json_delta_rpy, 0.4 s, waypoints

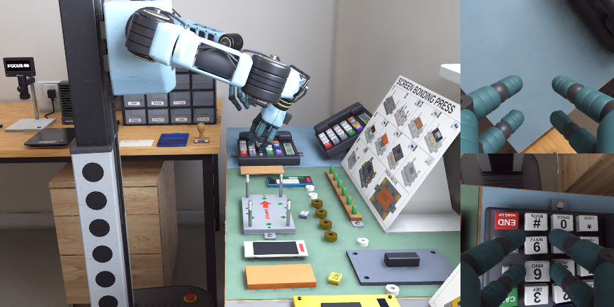R 359 12 64, -45 24 -86, 12 97 21, 19, tips 19 -18 131, 19 18 131, -19 19 131, -19 -19 131. L 374 287 111, 21 -23 -95, -74 -68 0, 25, tips 19 20 131, 19 -21 131, -19 -21 131, -19 20 131. Base. Camera 110 -1344 501, 12 94 -33, 99 -13 -2

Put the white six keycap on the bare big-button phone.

{"right": {"position": {"x": -0.1, "y": -0.2, "z": -4.7}, "rotation": {"roll": 0.5, "pitch": -0.2, "yaw": -0.2}, "thumb": {"thumb_x": 0.0, "thumb_y": -0.4, "thumb_z": 0.0}, "index": {"index_x": 0.0, "index_y": 0.2, "index_z": 0.1}, "middle": {"middle_x": 0.0, "middle_y": -6.6, "middle_z": -2.1}, "ring": {"ring_x": 0.0, "ring_y": 5.9, "ring_z": -2.1}}, "left": {"position": {"x": 0.1, "y": 0.1, "z": -0.2}, "rotation": {"roll": 0.1, "pitch": 0.0, "yaw": 0.0}, "thumb": {"thumb_x": 0.0, "thumb_y": 0.2, "thumb_z": 0.8}, "index": {"index_x": 0.0, "index_y": -0.1, "index_z": -0.1}, "middle": {"middle_x": 0.0, "middle_y": 0.5, "middle_z": -0.7}, "ring": {"ring_x": 0.0, "ring_y": 0.4, "ring_z": 0.1}}}
